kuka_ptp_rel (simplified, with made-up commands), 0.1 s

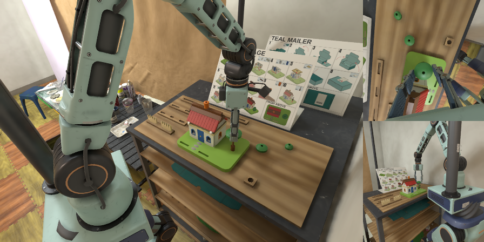R joints -2 23 8 111 -4 46 51, 474 67 126, 0 0 -100, -62 -78 0, 55. Torso joints 310. Base. Camera 113 -353 598, 30 74 -61, 89 -45 -11

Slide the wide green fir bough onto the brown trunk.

PTP_REL {A1 -0.54, A2 0.08, A3 -0.29, A4 0.25, A5 -0.55, A6 -0.48, A7 0.70}
GRIP(45.4)
